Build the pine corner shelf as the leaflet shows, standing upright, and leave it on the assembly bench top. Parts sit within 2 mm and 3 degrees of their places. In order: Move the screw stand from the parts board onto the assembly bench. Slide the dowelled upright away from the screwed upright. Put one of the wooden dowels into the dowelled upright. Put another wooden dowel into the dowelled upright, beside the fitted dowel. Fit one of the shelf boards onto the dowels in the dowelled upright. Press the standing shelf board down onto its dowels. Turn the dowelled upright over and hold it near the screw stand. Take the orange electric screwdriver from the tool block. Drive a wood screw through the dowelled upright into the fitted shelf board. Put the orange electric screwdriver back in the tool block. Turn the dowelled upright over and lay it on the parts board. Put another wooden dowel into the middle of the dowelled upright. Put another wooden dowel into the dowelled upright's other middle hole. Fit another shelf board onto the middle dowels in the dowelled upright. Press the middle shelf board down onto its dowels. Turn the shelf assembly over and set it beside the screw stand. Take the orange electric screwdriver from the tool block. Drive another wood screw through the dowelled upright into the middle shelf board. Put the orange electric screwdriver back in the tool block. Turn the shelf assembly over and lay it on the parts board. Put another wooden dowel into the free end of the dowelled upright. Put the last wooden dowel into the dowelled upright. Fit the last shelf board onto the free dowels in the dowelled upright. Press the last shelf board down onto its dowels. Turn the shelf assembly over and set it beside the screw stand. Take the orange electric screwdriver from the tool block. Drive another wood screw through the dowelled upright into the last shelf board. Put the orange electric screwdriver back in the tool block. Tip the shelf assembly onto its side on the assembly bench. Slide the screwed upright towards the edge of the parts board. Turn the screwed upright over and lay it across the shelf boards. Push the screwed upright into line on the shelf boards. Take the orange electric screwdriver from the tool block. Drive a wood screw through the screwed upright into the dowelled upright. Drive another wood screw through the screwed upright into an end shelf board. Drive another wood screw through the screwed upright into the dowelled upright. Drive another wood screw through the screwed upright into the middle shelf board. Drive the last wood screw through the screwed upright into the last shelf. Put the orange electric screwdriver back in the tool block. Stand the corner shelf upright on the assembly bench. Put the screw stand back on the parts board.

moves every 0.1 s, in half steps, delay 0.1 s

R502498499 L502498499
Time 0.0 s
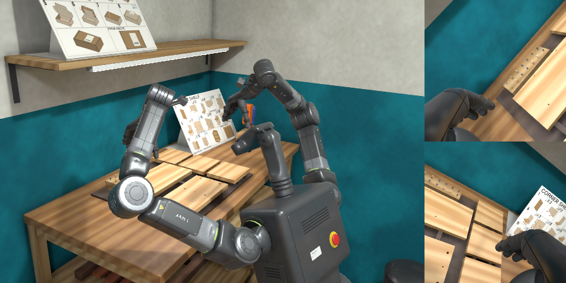C520 R526599576500600500431500572096t515488623i521606624m504606625r487607622l472604602e595597595 L449611528500600500569500428096t515512623i521394624m504394625r487393622l472396602e454612451

R504494499 L504494499
R505486496e501490497 L505484496e496496508
R507474496501500502500e503478497 L507472496501500502500e495490510
R508464493e505470496 L507462496e499478509
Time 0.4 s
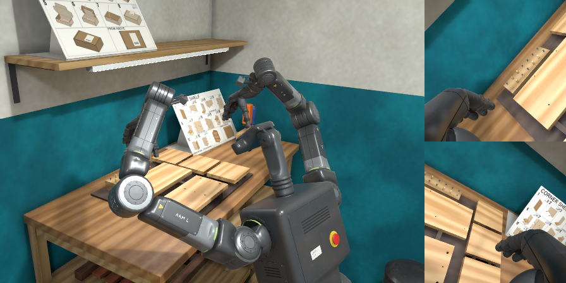C520 R526597576500600500431500572096t515488623i521606624m504606625r487607622l472604602e595596594 L449609528500600500569500428096t515512623i521394624m504394625r487393622l472396602e454612451

R507458496501500502500e505464496 L507458496501500502500e502470506
R506452498e504458492 L504452499e506462504
R504446499e502454489 L504444499e507458508
R502448499502500499500e502454489 L504446499500500500500e509458508
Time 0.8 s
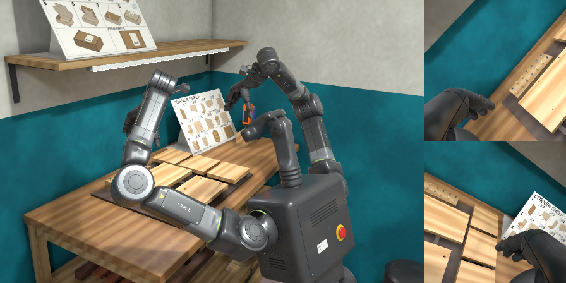C520 R527587575499600500431499572096t515488623i521606624m504606625r487607622l472604602e596588592 L450599527499600501569501428096t515512623i521394624m504394625r487393622l472396602e455605452

R502450499e505454490 L502450499e510458503
R502454499e509454490 L503454501e510458499
R502456499e509454490 L503454501e510456499
R503456501e510456492 L502454499e510458499
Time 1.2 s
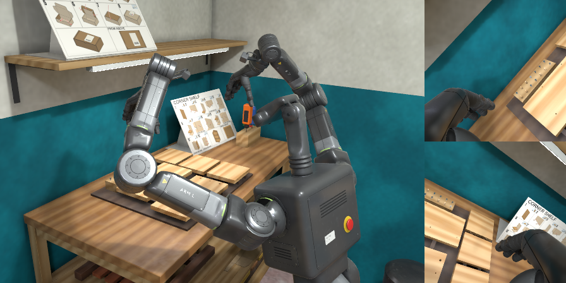C520 R527577575500600501431499572096t515488623i521606624m504606625r487607622l472604602e598577590 L451589526499600501569501428096t515512623i521394624m504394625r487393622l472396602e457596453

R503454501e509456490 L502454499e510458499
R503454501e508456491 L503456501e511458501
R503454501e507456489 L503454501e511458501
R502458499e508458491 L503456501e511460501
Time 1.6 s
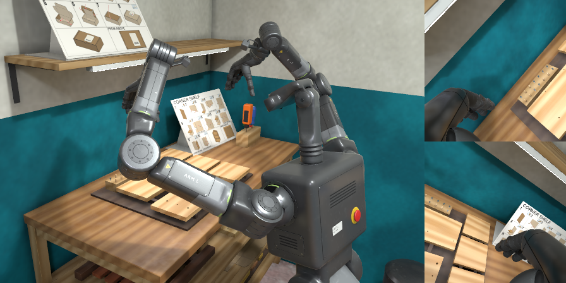C520 R527567575500600501431499572096t515488623i521606624m504606625r487607622l472604602e600568587 L451579527499600501569501428096t515512623i521394624m504394625r487393622l472396602e459586453

R500458500e505458490 L500456500e509460501
R500458500e506458492 L500458500e508460499
R502456499e508456491 L503456501e511458501
R503456501e508456491 L503456501e510458503
